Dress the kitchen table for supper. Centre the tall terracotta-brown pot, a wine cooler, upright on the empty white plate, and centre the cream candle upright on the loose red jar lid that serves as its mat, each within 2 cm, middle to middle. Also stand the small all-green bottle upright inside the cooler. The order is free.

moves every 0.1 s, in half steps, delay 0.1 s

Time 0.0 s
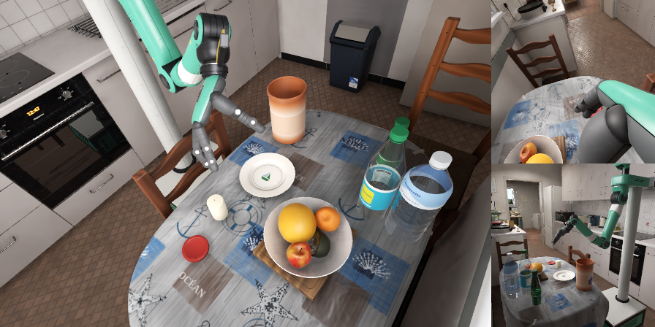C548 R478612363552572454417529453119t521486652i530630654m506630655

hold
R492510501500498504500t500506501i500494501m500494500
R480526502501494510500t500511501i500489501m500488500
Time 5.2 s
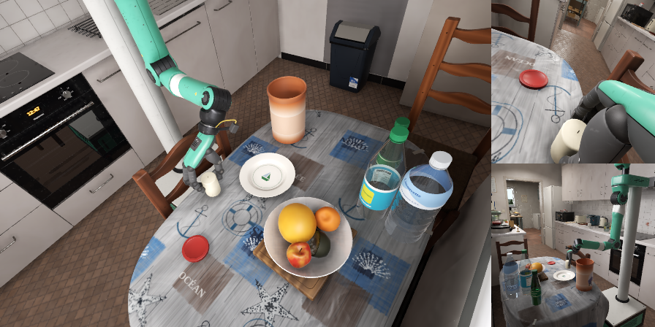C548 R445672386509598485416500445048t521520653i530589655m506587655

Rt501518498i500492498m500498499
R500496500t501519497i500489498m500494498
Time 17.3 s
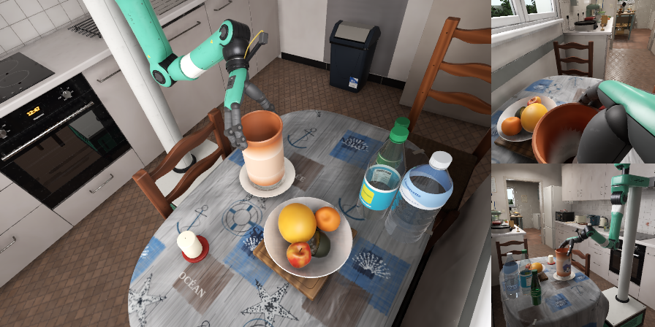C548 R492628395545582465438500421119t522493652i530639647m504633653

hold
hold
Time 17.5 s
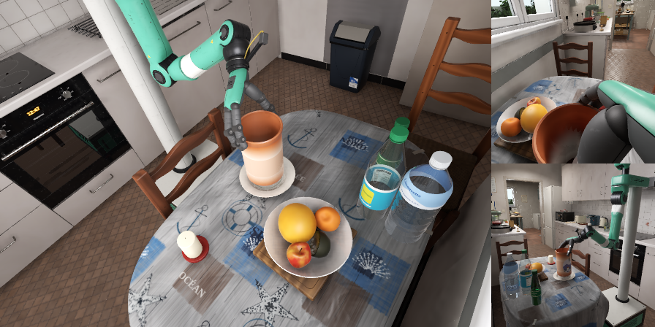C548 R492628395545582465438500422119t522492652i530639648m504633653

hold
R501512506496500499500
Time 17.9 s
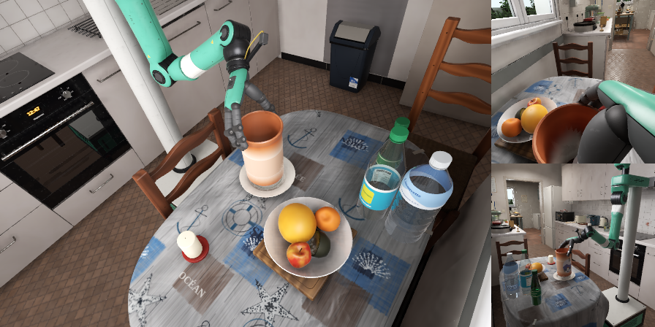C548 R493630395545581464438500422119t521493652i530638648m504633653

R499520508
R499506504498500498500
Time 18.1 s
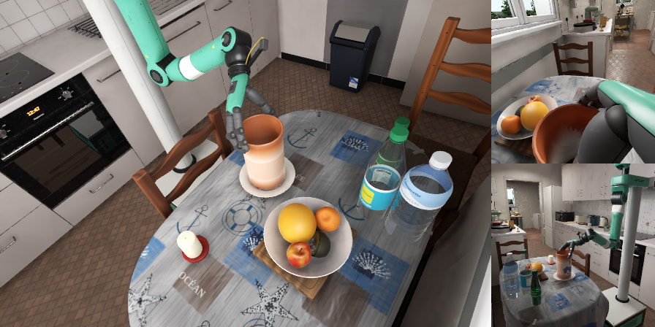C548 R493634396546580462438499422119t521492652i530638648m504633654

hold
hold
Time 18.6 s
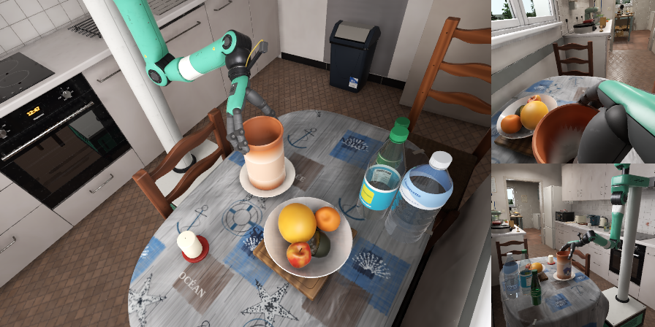C548 R493635397547579461438498422119t521492652i530638648m505633654

R500498500t500499500i500501500m500501500
Rt500498500i500500499m500501499
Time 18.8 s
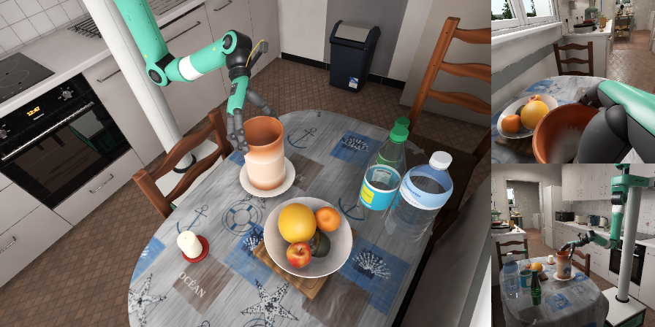C548 R493635397547579461438498422119t521491652i530641647m504635653

Rt500498500i500500499m500501499
Rt500499500i500502498m500502498
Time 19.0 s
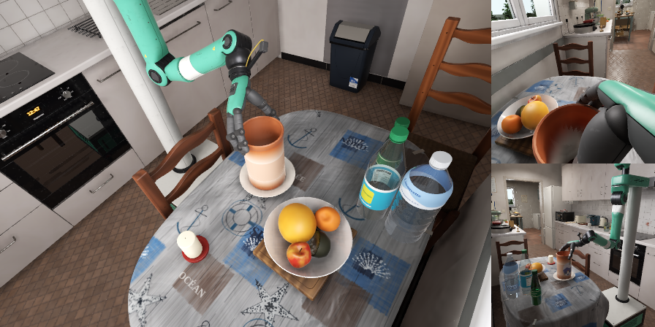C548 R493634397547579461438498422119t521489652i530641647m504635653

Rt500491498i500509493m501507495
R500496500t500481491i499514488m501511491
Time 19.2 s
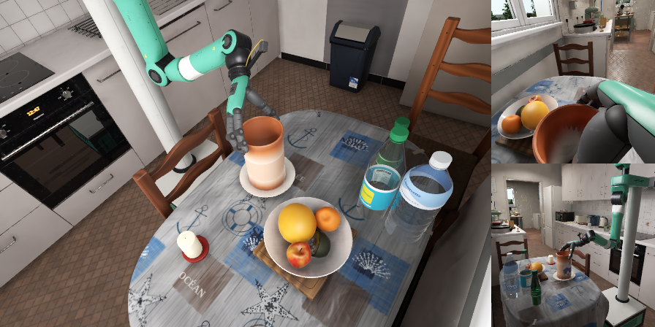C548 R493634397547579461438498422119t521487652i530642646m504637652

R500480502t506479489i499516486m501510491
R502462502t501487491m501510492
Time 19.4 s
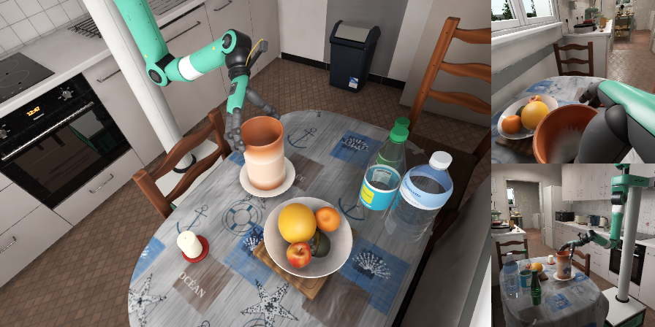C548 R493634397547579461438498422119t521475647i530652637m505644646

R510450501500498500500t498495496i500504497m501505497
R520444500t497499499i500499501m500501500
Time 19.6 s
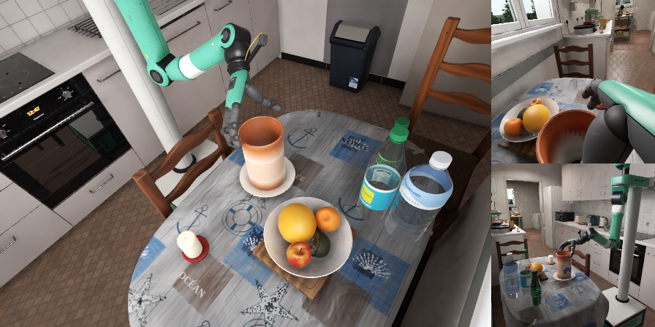C548 R493629397547579461438498421119t523467641i530659631m505650641

R524454499500498500500i500497503m500499501
R522470499500496500500i500496504
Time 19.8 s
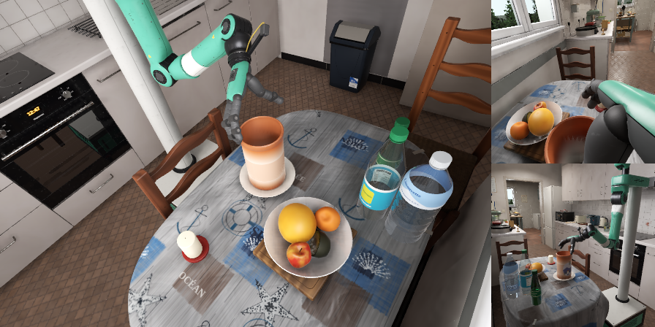C548 R496622397548579461439498421119t521466640i530658632m506650641

R512486500t500501500i500495504
Rt500500499i500495504
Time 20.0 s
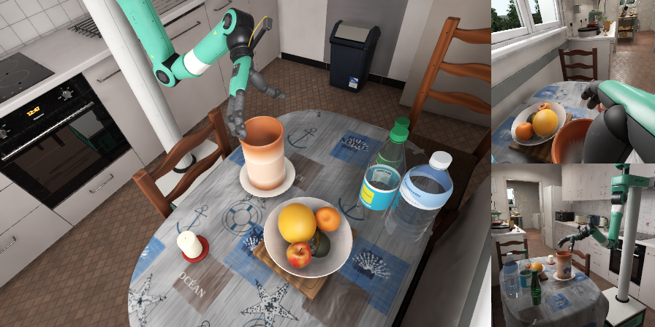C548 R498620397548579462440498420119t521466640i530656635m506650641

R500500500i500495504
Ri500496504
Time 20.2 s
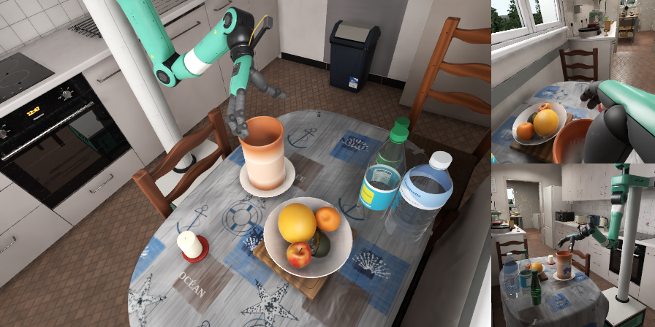C548 R498620397548579462440498420119t521466640i529652637m506650641

R504498500i500499501m500497502
R520488498500498498500t500506504i500494505m500492507
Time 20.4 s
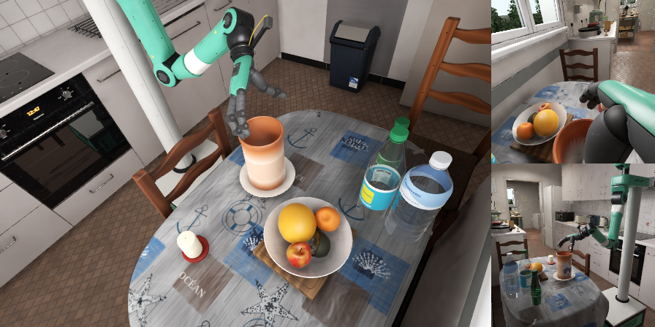C548 R498620397548579462440498420119t521465639i529650640m506649642

R542478497500496498500t500511507i501489509m500488509
R568478496498494498500i501488509m500488508
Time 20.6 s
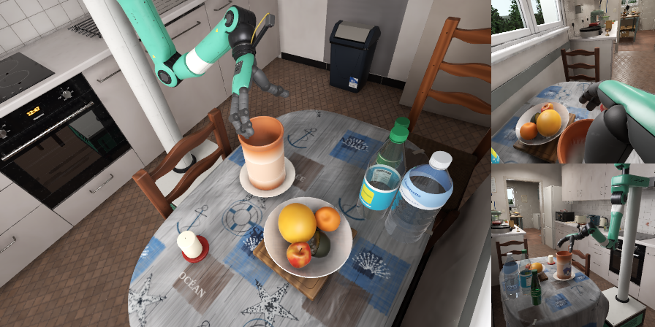C548 R501618397549579463441499419119t521469642i529647642m506645646

R588484493498492496500i500487508m500487506
R597492490500490496500t500503502i500486507m500487504
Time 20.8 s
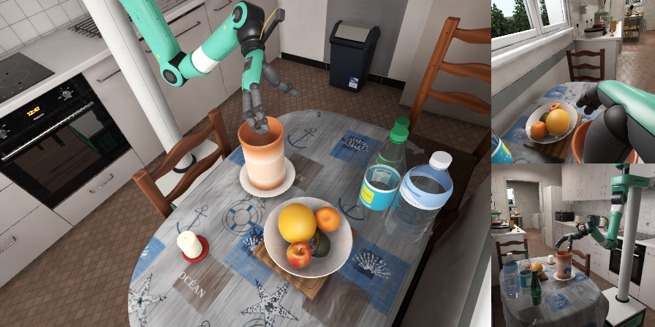C548 R510616396551578463443498418119t521476646i530639649m506636651

R599500490500488496500t500504502i500487505m500489502
R604504491497488494500t500507504i500488503m500490501
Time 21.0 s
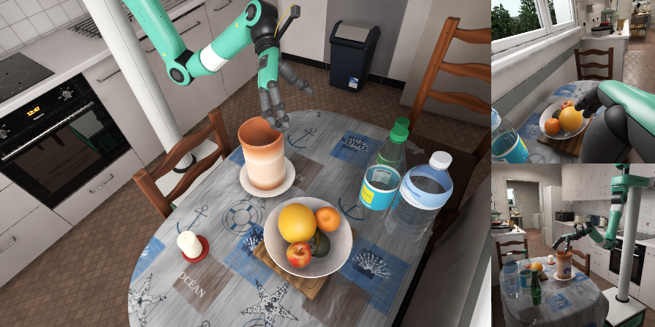C548 R521615395553577465446499416119t521478647i530631653m506628654

R604506491497488494500t500510505i500490501m500489501
R601506489498488496500t500511504i500489500m500487500
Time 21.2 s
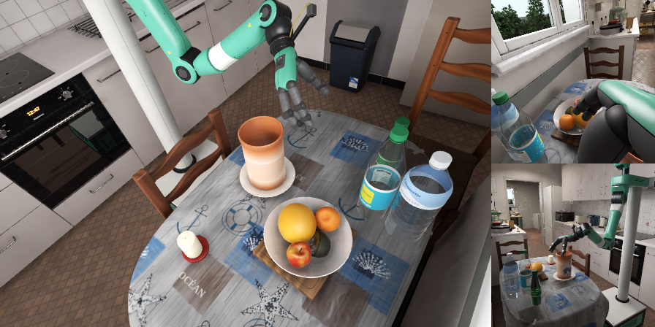C548 R533616394556576467450499414119t521482650i530622655m506622654

R601504489500488496500t500512503i500489500m500488500
R604504491499490494500t500509501i500490500m500488500
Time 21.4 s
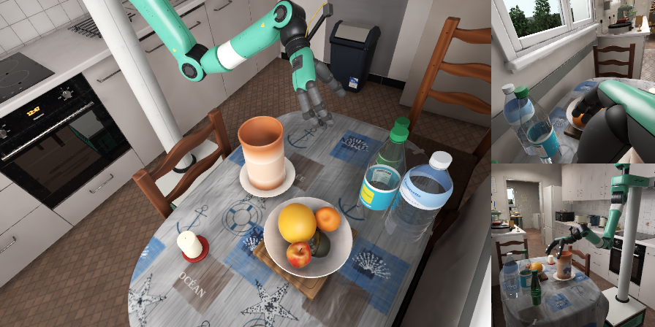C548 R544617393558575469453499411104t521489653i530615655m506613655

R604506491499490494500t500510500i500489500m500488500
R597506490499488494500t500511500i500489500m500489500
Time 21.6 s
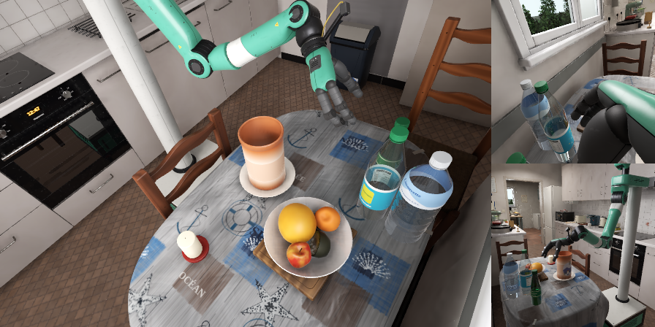C548 R556617392560574471457499410091t521496653i530608655m506606655

R585504489497490494500t500512500i500490500m500495500
R566504494498492496500t500512500i500496500m500496500
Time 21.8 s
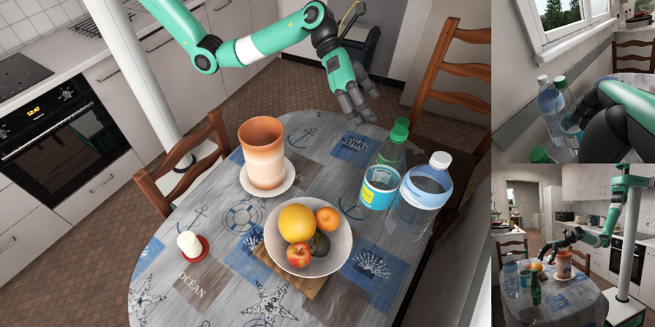C548 R567618391562573473460500408076t521503653i530601655m506599655

R546502496500494498500t500511500i500497500m500498500
R524500497t500511500
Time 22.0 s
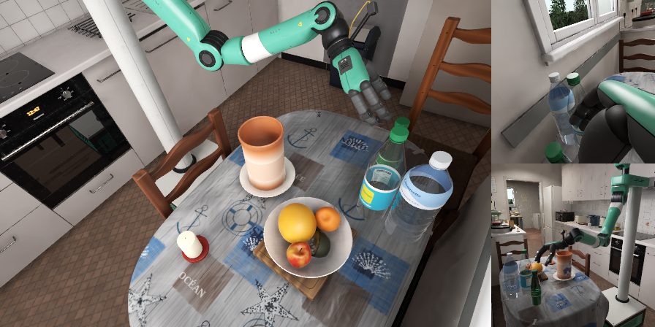C548 R574618390564573474463500407067t521510653i530598655m506597655

Rt500505500i500494499m500497499
R498500500500500498500t500501500i500499500m499500500
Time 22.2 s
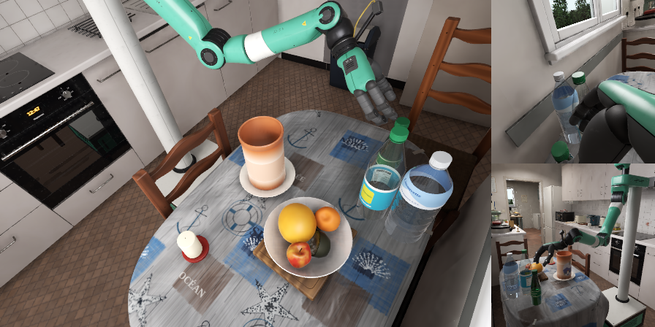C548 R575618390564573475463500407059t521517653i530597655m506596655

R498500500t500501500i500499500m499500500
R502504500t500503500i500502500m500501500
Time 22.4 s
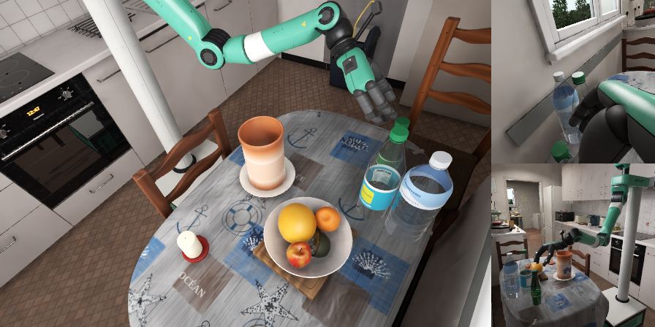C548 R575618390564572475463500407058t521517653i530595655m505595654

R513516494
R525530489
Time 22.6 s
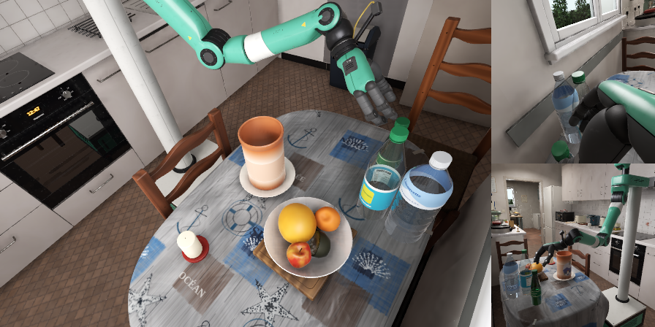C548 R576619390565572475463500407056t521519653i530595655m505596654

R531538486
R531538486
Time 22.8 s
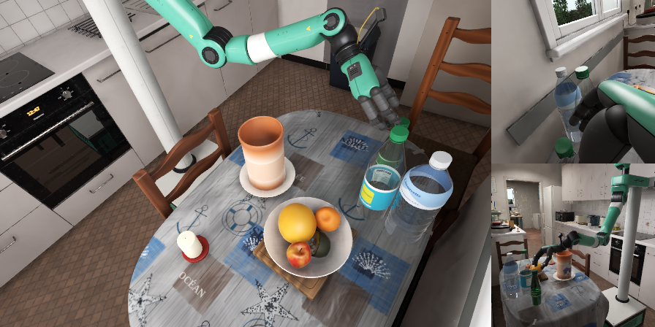C548 R579623389564572475463500407056t521520653i530596654m506596654

R525532489
R519524492
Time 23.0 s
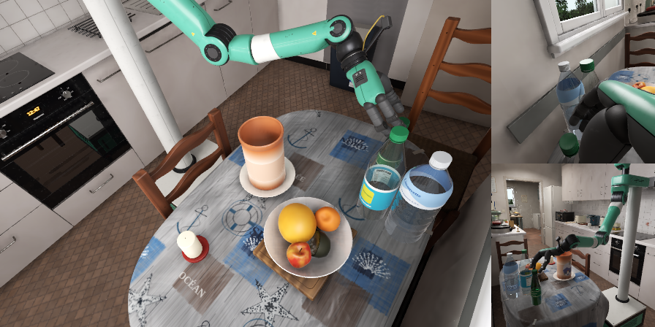C548 R583627387564572475463500407056t521520653i530596654m506596654

R510512497
hold
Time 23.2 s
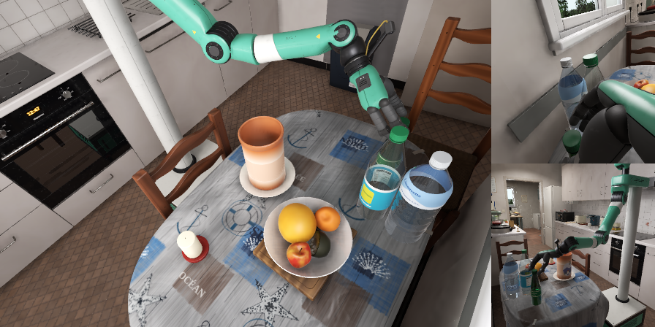C548 R584630386564572475463500407056t521520653i530596654m506596654

R500500500
hold
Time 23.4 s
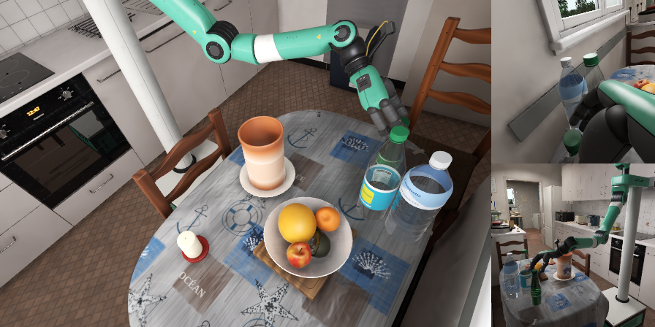C548 R584629386565572474463500407056t521520653i530596654m506596654

Rt500503500i500497500m500498500
Rt500508500i500492500m500492500
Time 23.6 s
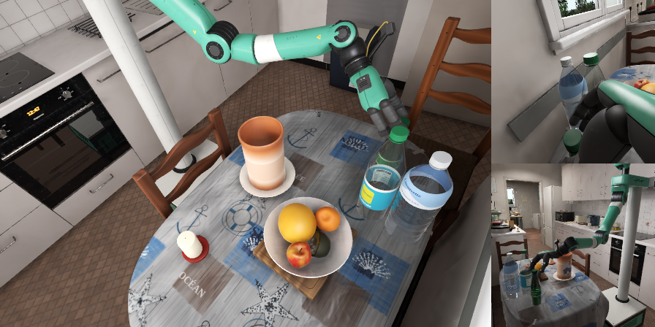C548 R584630386565572475463500407055t521520653i530596654m506596654

Rt500512500i500488500m500489500
Rt500511500i500488500m500489500
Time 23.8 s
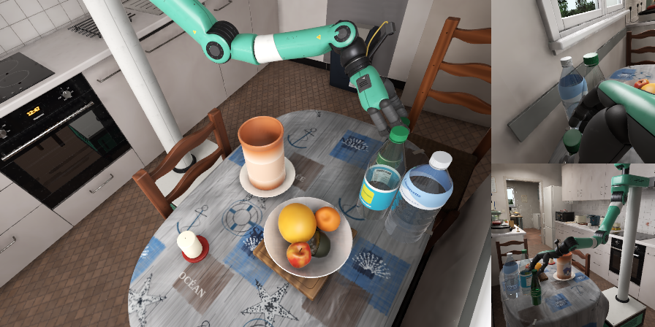C548 R584630386565572475463500407045t521525653i530591655m506591654

Rt500510500i500488500m500488500
Rt500510500i500489500m500488500
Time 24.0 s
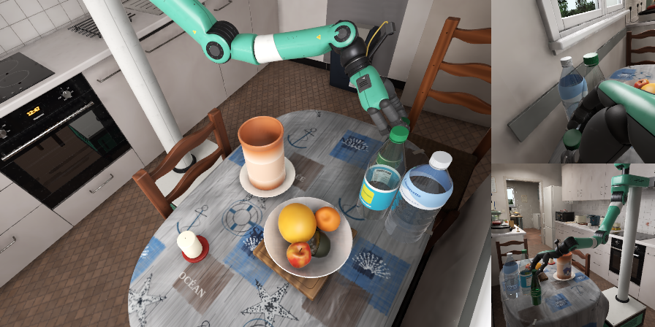C548 R584630386565572475463500407031t521532653i530583655m506584654

Rt500501500i500499500m500501500
Rt501509497i500495498m500502499
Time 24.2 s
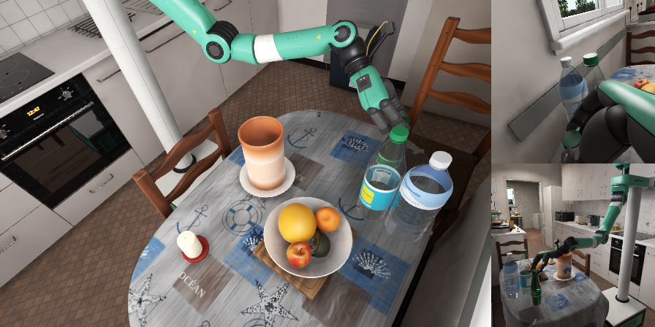C548 R584629386565572475463500407026t521533654i530580656m506578655

Rt502519494i500489496m500499498
Rt502524492i499484494m501493497
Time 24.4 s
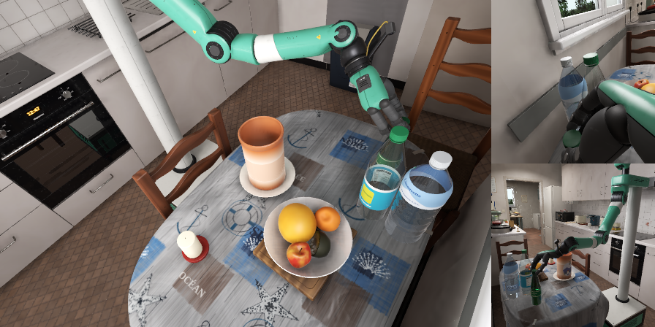C548 R584630386565572475463500407026t522535653i530581655m506581654

R500496500
R500480500t502524493i499481494m500491497
